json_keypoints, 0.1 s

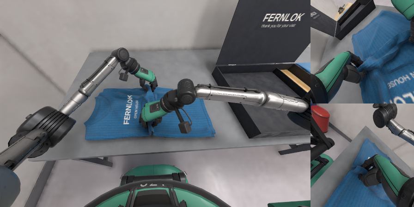R 329 1 40, 0 1 -100, -1 100 1, 4, tips 16 41 122, 22 60 125, 5 60 124, -12 58 122, -28 58 110. L 535 10 39, 0 -1 -100, -2 100 -1, 6, tips 16 -40 123, 22 -60 125, 4 -60 124, -13 -56 122, -28 -58 109. Base. Camera 144 -4 460, 58 -3 -81, -5 -100 1
{"right": {"points": [329.3, -0.2, 159.8, 329.3, -10.6, 39.6, 329.0, 13.5, 39.9], "thumb": [15.9, 41.1, 122.3], "index": [21.7, 60.0, 125.3], "middle": [4.6, 60.4, 124.1], "ring": [-12.2, 57.7, 122.1], "little": [-27.9, 58.2, 109.5]}, "left": {"points": [535.1, 11.2, 158.8, 534.9, 23.2, 38.7, 535.4, -2.3, 38.8], "thumb": [16.0, -39.6, 122.6], "index": [21.7, -60.3, 125.3], "middle": [4.4, -60.0, 124.2], "ring": [-12.6, -56.0, 121.7], "little": [-28.0, -58.1, 109.0]}, "base": [0.0, 0.0, 0.000]}

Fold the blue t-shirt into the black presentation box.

{"right": {"points": [329.4, -0.6, 178.2, 329.3, -8.5, 58.0, 329.0, 11.5, 58.3], "thumb": [18.3, 62.4, 112.2], "index": [20.4, 45.0, 119.7], "middle": [4.7, 54.9, 122.1], "ring": [-12.0, 56.2, 121.7], "little": [-27.8, 57.7, 109.5]}, "left": {"points": [537.3, 12.6, 176.8, 536.0, 20.9, 56.7, 536.4, 0.9, 56.9], "thumb": [18.1, -62.7, 112.6], "index": [20.4, -45.5, 120.1], "middle": [4.5, -53.4, 122.1], "ring": [-12.6, -55.1, 121.7], "little": [-27.0, -57.1, 109.0]}}
